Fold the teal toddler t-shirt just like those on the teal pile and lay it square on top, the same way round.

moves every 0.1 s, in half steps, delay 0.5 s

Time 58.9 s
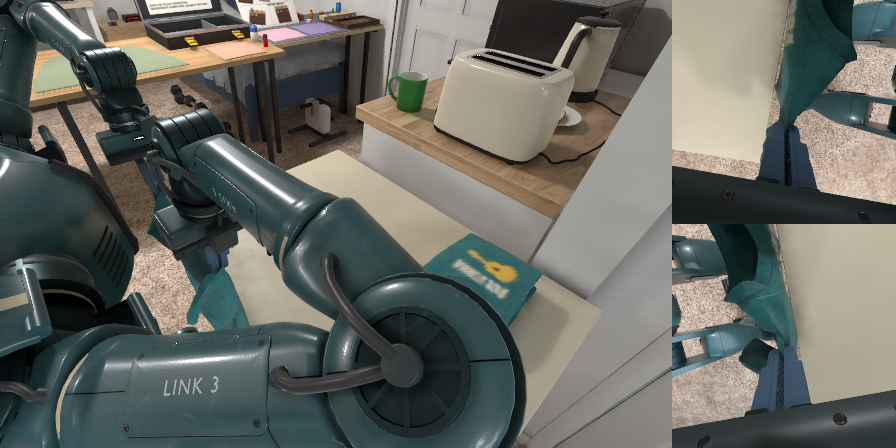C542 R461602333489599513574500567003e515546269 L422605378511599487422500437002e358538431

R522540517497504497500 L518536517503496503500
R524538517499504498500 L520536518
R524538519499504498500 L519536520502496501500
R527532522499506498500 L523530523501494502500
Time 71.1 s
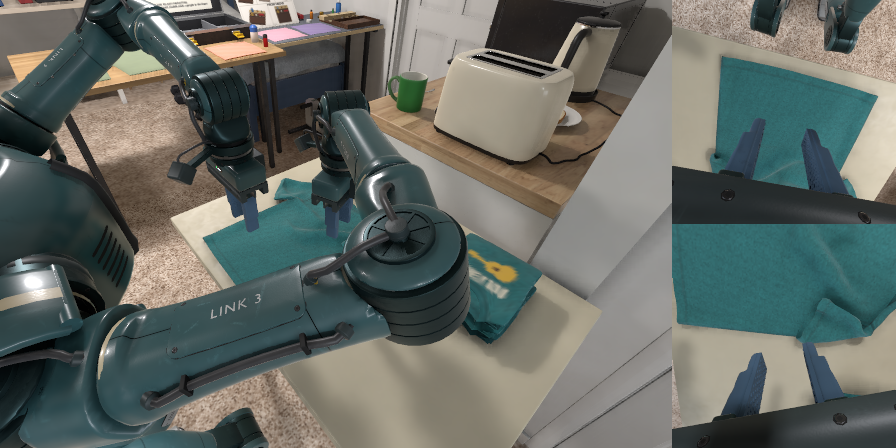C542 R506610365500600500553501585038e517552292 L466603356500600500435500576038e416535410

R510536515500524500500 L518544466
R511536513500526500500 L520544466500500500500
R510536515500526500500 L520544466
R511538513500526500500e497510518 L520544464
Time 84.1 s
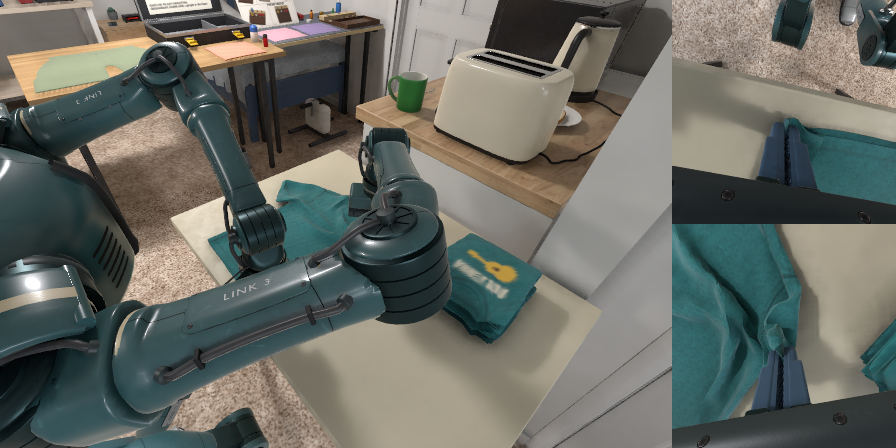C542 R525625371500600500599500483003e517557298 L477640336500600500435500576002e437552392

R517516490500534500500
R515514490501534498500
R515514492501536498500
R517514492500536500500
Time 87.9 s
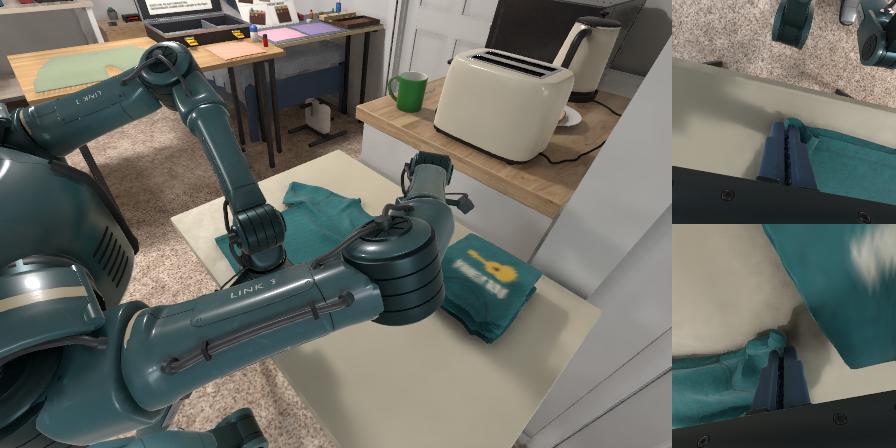C542 R543635370500600500535500406003e517563301 L477640336500600500435500576002e437552391

R481474503498488499500 L497490503493500496500
R474466505501484498500 L495486505493500494500
R474468503500484500500 L497484503493502494500
R474470503498484499500 L497484503493502494500
R473470507498484499500 L496486505493502494500
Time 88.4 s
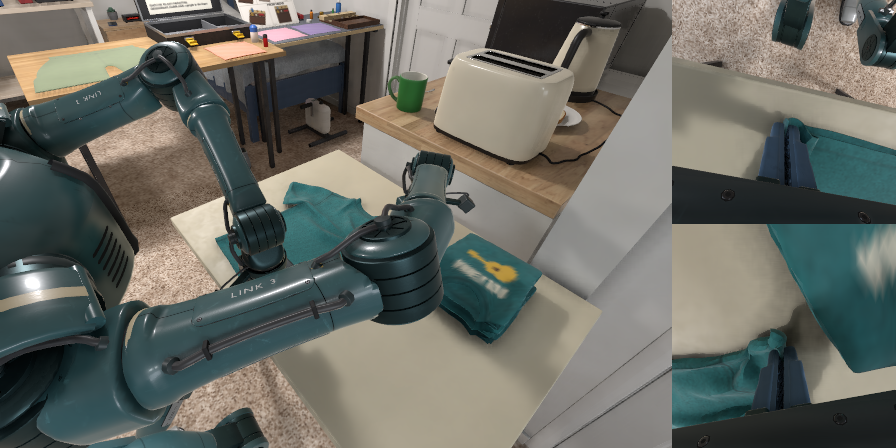C542 R543634370500600501536501407003e517563301 L477640336500600500435500576002e437552392

R471476515498482499500 L494490507493502494500
R469484521496480499500 L493492509493500494500
R471490523495480496500 L493494510491500493500
R472490525495480496500 L491496510491502493500
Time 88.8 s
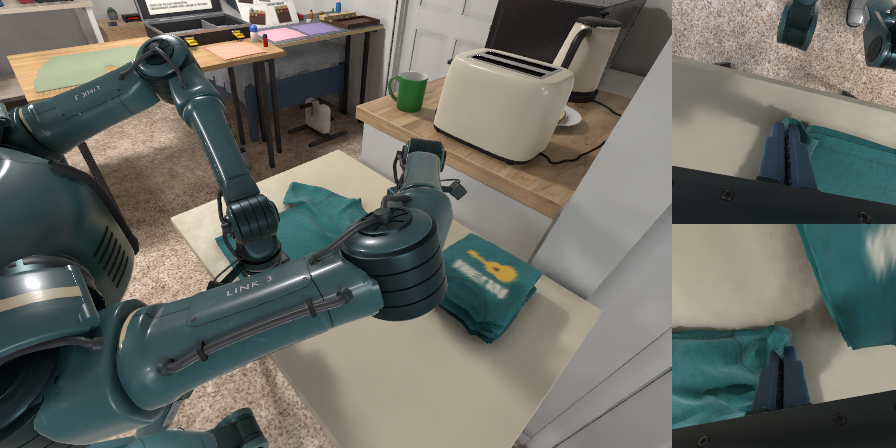C542 R538628371500600500546500411003e516559300 L476637337504600495436506576002e434550397

R472490525495478496500 L491496510491502493500
R470488525497478497500 L491494510491500493500
R470488525497478497500 L493494510491500493500
R471490523495480496500 L493496510491502493500
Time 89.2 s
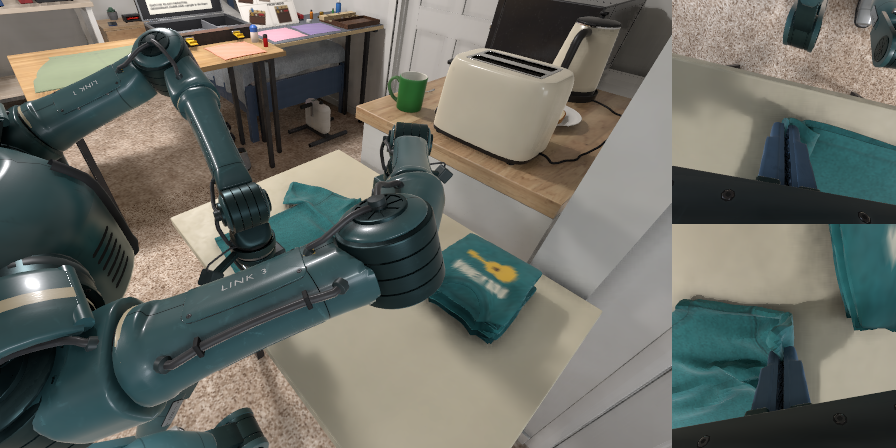C542 R532623374502600498558497418003e515556304 L475635338509599490437513576002e431549402

R472500525493480494500 L493500510491502493500
R474510526494480492500 L491502510491502493500
R476516527494480490500 L491504510491502493500
R476514527496480491500 L493504510491500493500
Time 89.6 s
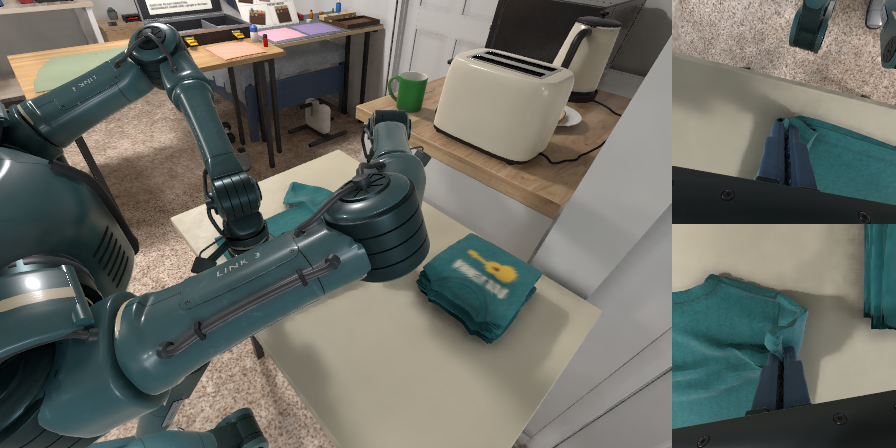C542 R526621380505600496569493428003e512555309 L473634340513598483438521576002e427549408

R476514527496480491500 L493504510491500493500
R476514527494480492500e476500535 L491504510491502493500
R475514528494480492500 L493504510491502493500
R475514528494480490500 L491504510491500493500e481502517
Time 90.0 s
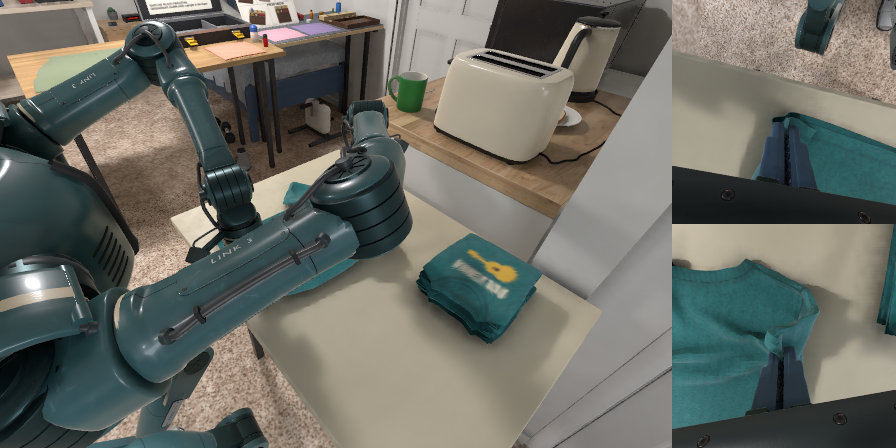C542 R520621385511599492579487440003e508555316 L471633343518596477441529575002e423550413

R479520523496480491500 L493506509491500493500
R482528520496482491500 L494506507491500493500
R483532518496482491500 L494508507491500493500
R483532518496482491500 L494508507492500492500
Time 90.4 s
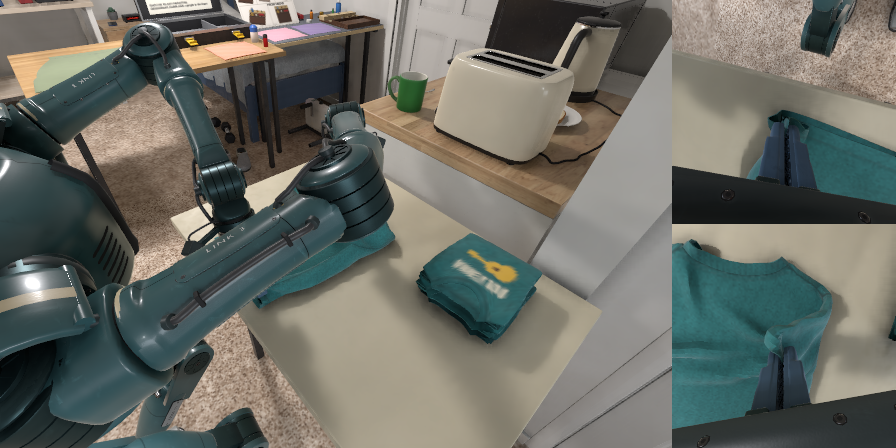C542 R515624391518598490586479453003e503556323 L469634345522593471443536573002e418552418

R483530518498482491500 L494510507492500492500
R485530517498484491500 L494508507491500493500
R489520511 L497504503
R496506505499496498500 L499502502
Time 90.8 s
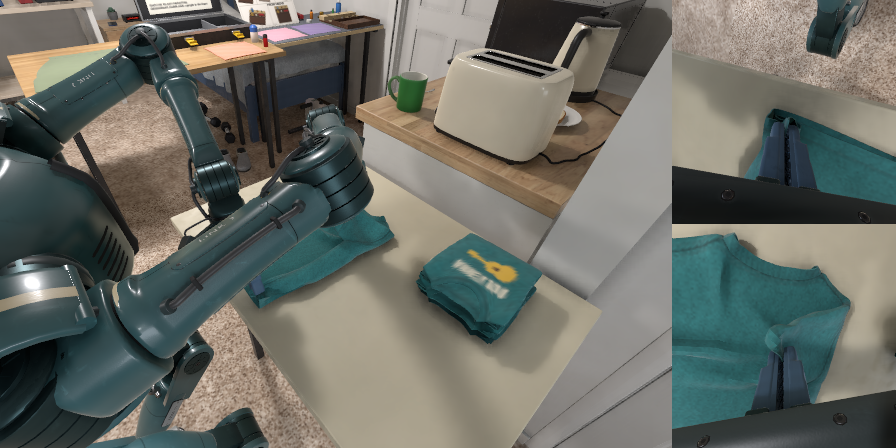C542 R511629396526596490590472466003e500558329 L468636347526590465444544571002e414553422

R500500500
hold
hold
hold
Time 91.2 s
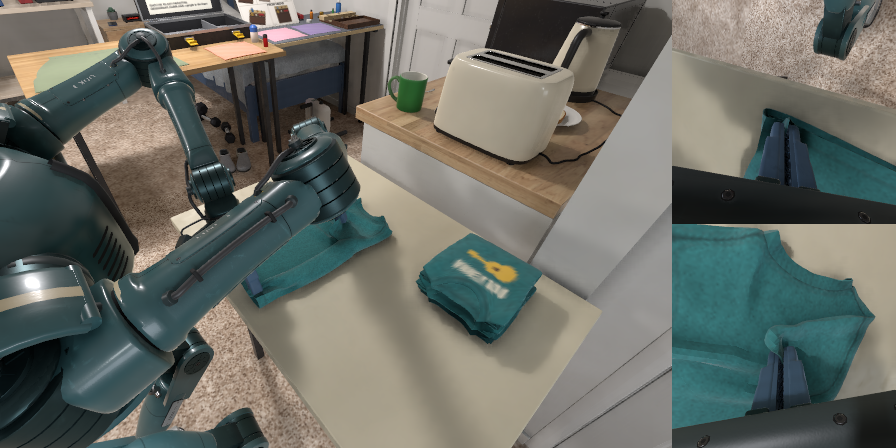C542 R507636399534594492591466477003e497561333 L467637348531586460447551568002e411556426

hold
R497500503 L497500503
R494500507 L494500507
R493502510499500502500 L493500509
R493502510 L494500507
R493502509 L492500506502502501500
